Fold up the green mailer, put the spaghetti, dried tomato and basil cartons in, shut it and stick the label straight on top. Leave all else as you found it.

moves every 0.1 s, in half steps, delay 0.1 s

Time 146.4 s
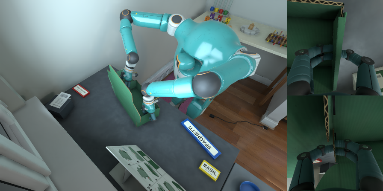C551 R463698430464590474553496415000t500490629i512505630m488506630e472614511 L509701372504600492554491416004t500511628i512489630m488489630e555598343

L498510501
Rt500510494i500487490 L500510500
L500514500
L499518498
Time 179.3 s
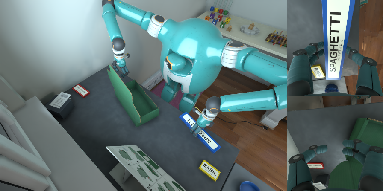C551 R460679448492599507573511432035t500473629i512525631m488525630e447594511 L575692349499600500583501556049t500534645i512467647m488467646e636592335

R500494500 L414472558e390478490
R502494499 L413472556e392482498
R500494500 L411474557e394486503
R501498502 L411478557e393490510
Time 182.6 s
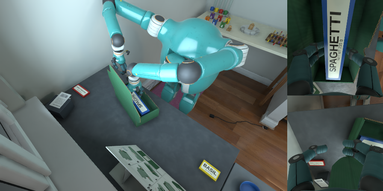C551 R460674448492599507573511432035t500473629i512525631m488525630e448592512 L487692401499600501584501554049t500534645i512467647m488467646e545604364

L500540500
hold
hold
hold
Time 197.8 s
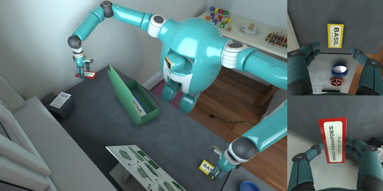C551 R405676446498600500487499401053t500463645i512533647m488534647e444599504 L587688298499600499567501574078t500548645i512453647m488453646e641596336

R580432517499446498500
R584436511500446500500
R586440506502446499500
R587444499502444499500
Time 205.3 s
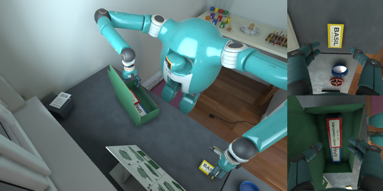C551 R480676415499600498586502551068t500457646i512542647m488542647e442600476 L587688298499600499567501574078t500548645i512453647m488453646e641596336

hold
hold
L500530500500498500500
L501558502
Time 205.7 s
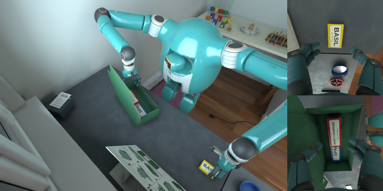C551 R480676415499600499586501551068t500457646i512542647m488542647e442599477 L587689298499600499567501574078t500548645i512453647m488453646e641596336

L503562501500498500500
L500548500498498501500
L500538500
L501532502
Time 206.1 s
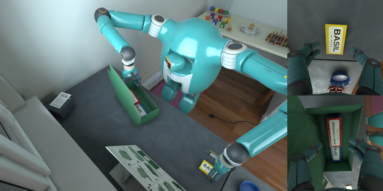C551 R480676415499600499586501551068t500457646i512542647m488542647e442599476 L587701298499600499565501576078t500548645i512453647m488453646e638600334

L500518500
L502506499
hold
L500500500
hold
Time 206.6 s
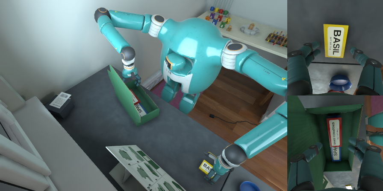C551 R480676415499600499586501551068t500457646i512542647m488542647e442599477 L587704298499600499565502576078t500548645i512453647m488453646e637602333

L500504500
L500506500
L500508500
L500508500
L500508500
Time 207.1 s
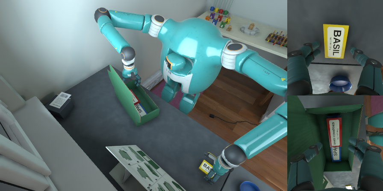C551 R480676415499600499586501551068t500457646i512542647m488542647e442599477 L587705298499600499565502576078t500548645i512453647m488453646e637603333

L500508500
L500500500
hold
hold
hold
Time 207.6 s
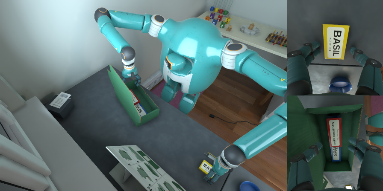C551 R480676415499600499586501551068t500457646i512542647m488542647e442599476 L587706298499600499566502576078t500548645i512453647m488453646e637603333

hold
hold
hold
hold
L500498500
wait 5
L501500502
hold
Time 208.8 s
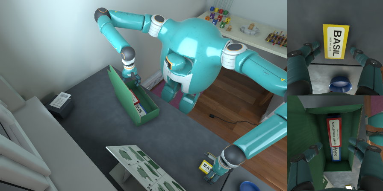C551 R480676415499600499586501551068t500457646i512542647m488542647e442599477 L587706298499600499566502576078t500548645i512453647m488453646e637603333

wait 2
Lt500495500i500505500m500505500
hold
Li500505500m500505500
Lt500496500i500505500m500505500
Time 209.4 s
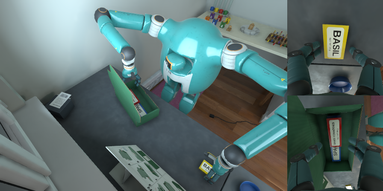C551 R480676415499600499586501551068t500457646i512542647m488542647e442599477 L587705298499600499566502576072t500545645i512456647m488456646e637603333

Lt500496500i500505500m500505500
Lt500495500i500505500m500505500
Lt500495500i500505500m500505500
Lt500495500i500505500m500505500
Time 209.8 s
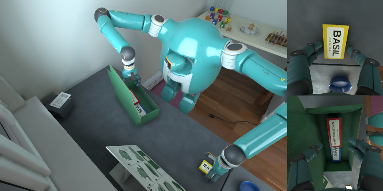C551 R480676415499600499586501551068t500457646i512542647m488542647e442599477 L587705298499600499565502576062t500540645i512461647m488461646e637603333

Lt500495500i500505500m500505500
Lt500495500i500505500m500505500
Lt500499500i500505500m500505500
Lt500498500i500501500m500501500
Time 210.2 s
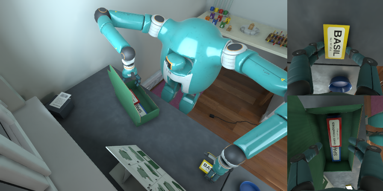C551 R480676415499600499586501551068t500457646i512542647m488542647e442599477 L587705298499600499565502576052t500536646i512466647m488466647e637603333

Lt500494499i500503499m500503499
Lt500492498i500504499m500504499
Lt500493499
Lt500493499i500505499m500505499
Li500506499
hold
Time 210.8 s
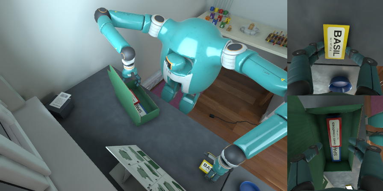C551 R480676415499600499586501551068t500457646i512542647m488542647e442599477 L587706298499600499566502576051t500534645i512466646m488466646e637603333

hold
L500488500
L500474500
L499456498
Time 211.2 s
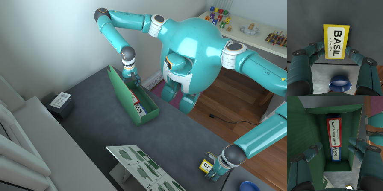C551 R480676415499600499586501551068t500457646i512542647m488542647e442599476 L587704298499600499566502575050t500534645i512467646m488467646e637603333

L500446500
L500462500
hold
hold
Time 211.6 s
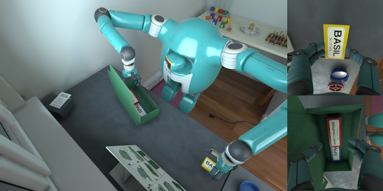C551 R480676415499600499586501551068t500457646i512542647m488542647e442599477 L587696298499600499566502576050t500534645i512467646m488467646e640599335

hold
R501496506 L473492532500504500500
R502492510 L444484566500508500500
R501490513 L429480582500510500500e471484493
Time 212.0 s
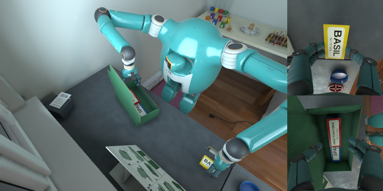C551 R480675416499600499586501551068t500457646i512542647m488542647e442598477 L583695303499600499567502574050t500534645i512467646m488467646e640599335

R502492514 L427480578500508500500e461484491
R502492514 L428480574500506500500e458488490
R501490513 L428482574502506499500e451490489
R501492513 L426484575502508499500e442492488
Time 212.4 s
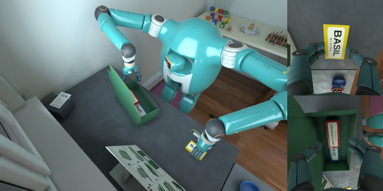C551 R481673419499600499586501551068t500457646i512542647m488542647e442597480 L568691319499600499571502570050t500534645i512467646m488467646e633596333

R501492513 L422480572501506502500e437490491
R501492513 L424482571501506502500e431490493
R503492512 L425484573502506499500
R503490512 L424482571500506500500
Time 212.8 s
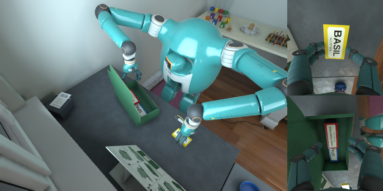C551 R481672422499600499586501551068t500457646i512542647m488542647e442596482 L551687335499600499575501567050t500534645i512467646m488467646e619594331

R503492512 L424484571501506502500
R502492510 L423484569501506502500e415492510
R501494508 L422484570500506500500
R500494509 L422486572500506500500
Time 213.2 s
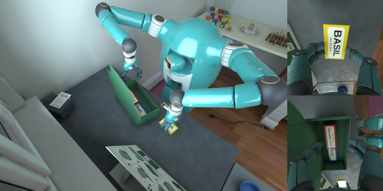C551 R482670424499600499586501551068t500457646i512542647m488542647e442595485 L535683350499600499577501563050t500534645i512467646m488467646e602593332

R500494509 L422488572501506502500
R501494508 L423488569501506502500e415498529
R502494510 L424488571500508500500e413498536
R502494510 L422490572500508500500e416502542
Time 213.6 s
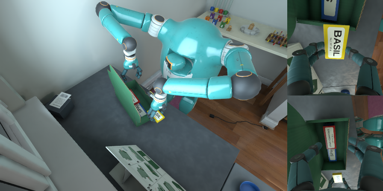C551 R482669426499600499586501551068t500457646i512542647m488542647e443594487 L518681366499600500580501560050t500534645i512467646m488467646e582592337

R502494510 L425494573501506502500e419506545
R502494510 L430498568501506502500e424510547
R501494508 L440500562500508500500
L463496536
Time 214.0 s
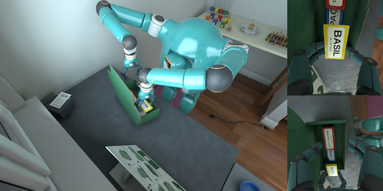C551 R482667428499600499586501551068t500457646i512542647m488542647e443594489 L502679381499600500583501555050t500534645i512467646m488467646e565594346

L488500512
hold
hold
hold
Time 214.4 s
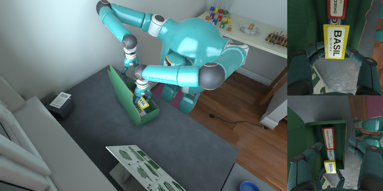C551 R482667428499600499586501551068t500457646i512542647m488542647e443593490 L499679384499600500584501554050t500534645i512467646m488467646e560595350

hold
L501522502
L501544502500498500500
L500556500
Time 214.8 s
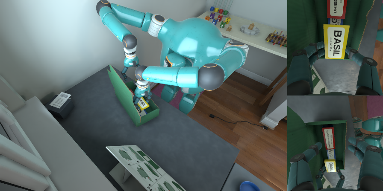C551 R482667428499600499586501551068t500457646i512542647m488542647e443593490 L499682384499600500584501554050t500534645i512467646m488467646e560595350

L500556500
L500558500e488532503
L500554500e489528505
L500534500
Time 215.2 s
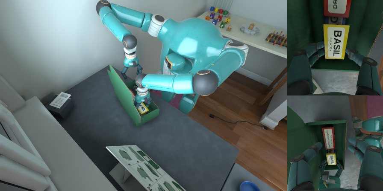C551 R482667428499600499586501551068t500457646i512542647m488542647e443593490 L499695384499600500584501555050t500534645i512467646m488467646e557603350

L500512500
hold
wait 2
L500502500
L500508500
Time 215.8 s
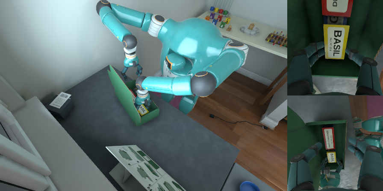C551 R482667428499600499586501551068t500457646i512542647m488542647e443593490 L499698384499600499584501555050t500534645i512467646m488467646e556605351

L500510500
L500510500
L500510500
L500510500
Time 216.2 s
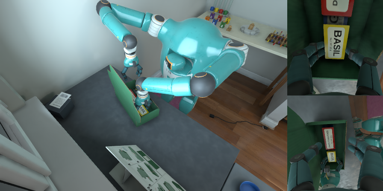C551 R482667428499600499586501551068t500457646i512542647m488542647e443593490 L499699384499600499584501555050t500534645i512467646m488467646e556607351

L500510500
L500510500
L500500500
hold
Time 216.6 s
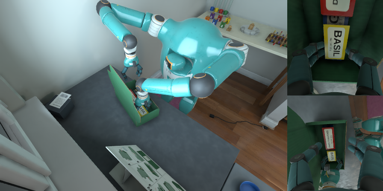C551 R482667428499600499586501551068t500457646i512542647m488542647e443593490 L499701384499600499584501555050t500535645i512467646m488467646e556608351

hold
hold
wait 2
Lt500495499i500503500m500503500
Lt500499500i500501500m500501500
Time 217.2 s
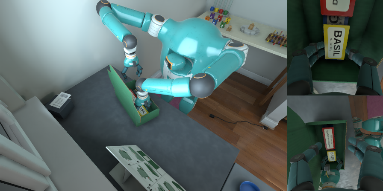C551 R482667428499600499586501551068t500457646i512542647m488542647e443593490 L499701384499600499584501555050t500535645i512467646m488467646e556608351

Lt500501500i500499500m500499500
Lt500502500i500498500m500498500
Lt500503500i500497500m500496500
Lt500505500i500495500m500495500
Lt500505500i500494500m500495500
Lt500504500m500496500
hold
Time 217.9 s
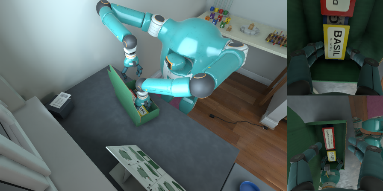C551 R482667428499600499586501551068t500457646i512542647m488542647e443593490 L499701384499600499584501555061t500540645i512462646m488462646e556608351

hold
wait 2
L500476500
L500450500
L500428500
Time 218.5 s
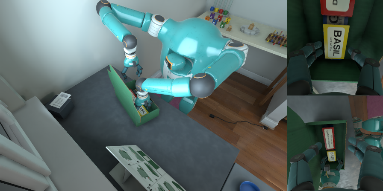C551 R482667428499600499586501551068t500457646i512542647m488542647e443593490 L499699384499600499584501555065t500542645i512459646m488460646e556607351

L500420500
L500414500e515446500
L500418500e514448502
L500448500
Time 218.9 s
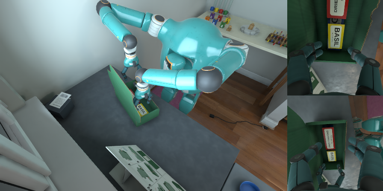C551 R482667428499600499586501551068t500457646i512542647m488542647e443593490 L499682384498600500584502555065t500542645i512459646m488459646e559597350

L500482500
hold
hold
L510500513
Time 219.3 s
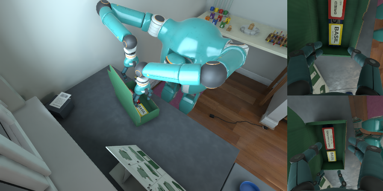C551 R482667428499600499586501551068t500457646i512542647m488542647e443593490 L499675384499600500584501555065t500542645i512459646m488459646e561593350

L523500527
L527500532
L524502529
L514502518
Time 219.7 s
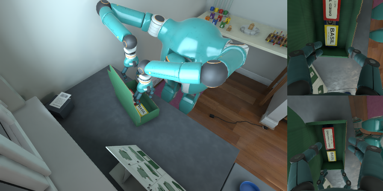C551 R482667428499600499586501551068t500457646i512542647m488542647e443593490 L503675389499600500584501555065t500542645i512459646m488459646e561591350

hold
hold
hold
B497500496
B488502483
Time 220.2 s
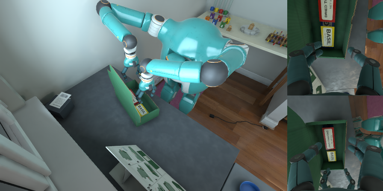C551 R482667428499600499586501551068t500457646i512542647m488542647e443593490 L504676391499600500584501555065t500542645i512459646m488459646e561591350

B475504466
B463506450
B455507439
B451507435
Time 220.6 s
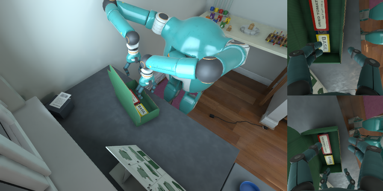C551 R487667442499600499590501543068t500457646i512542647m488542647e454593507 L505676403499600500588501547065t500542645i512459646m488459646e559591358

B453507437
B459507444
B468506456
B481503473
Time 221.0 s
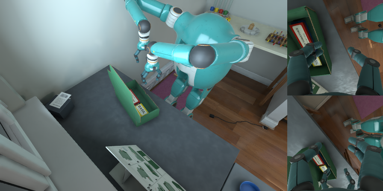C551 R502667472499600499597502525068t500457646i512542647m488542647e481593541 L513675430499600500595501530065t500542645i512459646m488459646e557591375

hold
hold
hold
hold
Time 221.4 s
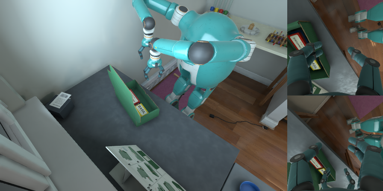C551 R507667478499600499598502521068t500457646i512542647m488542647e489593549 L516676436499600500597501525065t500542645i512459646m488459646e556591379

hold
hold
hold
hold
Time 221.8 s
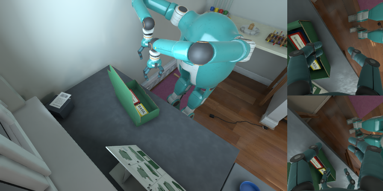C551 R507667478499600499598502521068t500457646i512542647m488542647e489593549 L516675436499600500597501525065t500542645i512459646m488459646e556591379

hold
hold
R479494483499496498500t500506500i500494500m500494500 L488486459499528503500t500494500i500506500m500506500
R456486465497494499500t500512500i500488500m500488500 L476472417499556503500t500488500i500512500m500512500
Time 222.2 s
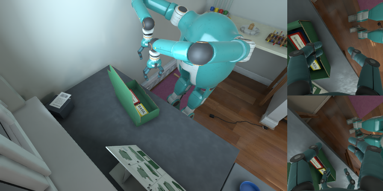C551 R507667478499600499598501521068t500457646i512542647m488542647e489593549 L516676436499600500597501525065t500542645i512459646m488459646e556591379

R446484456497492499500t500512500i500488500m500488500 L472466397499568503500t500488500i500512500m500512500
R447484456497492499500t500512500i500488500m500488500 L475466399500570504500t500489500i500511500m500511500
R449484459497492499500t500504499i500497499m500497499 L477466405498570505500t500494499i500504500m500504500e544498452
R447484460497492499500t500511497i500491498m500491498 L476466408498570505500t500497500i500502500m500502500e541498460
